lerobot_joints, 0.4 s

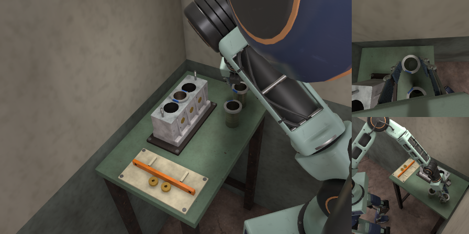R joints -37 49 -43 107 49 15 -2, 626 -38 903, 42 -26 -87, -53 -85 -1, 59. Torso joints 386. Base. Camera -188 311 1643, 70 -9 -71, -23 -97 -10
{"j1.pos": -37.1, "j2.pos": 48.8, "j3.pos": -43.5, "j4.pos": 106.6, "j5.pos": 49.5, "j6.pos": 15.2, "j7.pos": -2.2, "grip.pos": 42, "t1.pos": 385.9, "forward.pos": 0.0, "left.pos": 0.0, "turn_left.pos": 0.0}

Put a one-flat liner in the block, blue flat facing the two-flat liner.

{"j1.pos": -37.5, "j2.pos": 48.5, "j3.pos": -43.9, "j4.pos": 106.7, "j5.pos": 49.2, "j6.pos": 15.5, "j7.pos": -2.0, "grip.pos": 32, "t1.pos": 385.9, "forward.pos": 0.0, "left.pos": 0.0, "turn_left.pos": 0.0}
